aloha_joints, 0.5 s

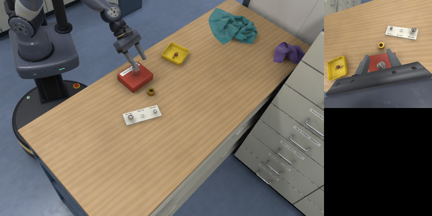R joints -59 25 103 -57 23 -103, 383 397 993, 59 34 -73, 50 -87 -1, 52. Torso joints 488. Camera 1183 64 1883, -50 30 -81, 39 92 10
[-1.031, 0.432, 1.797, -0.994, 0.403, -1.794, 0.47, 0.488]

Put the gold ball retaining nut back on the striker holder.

[-0.897, 0.622, 1.413, -0.224, 0.715, -2.617, 0.47, 0.488]
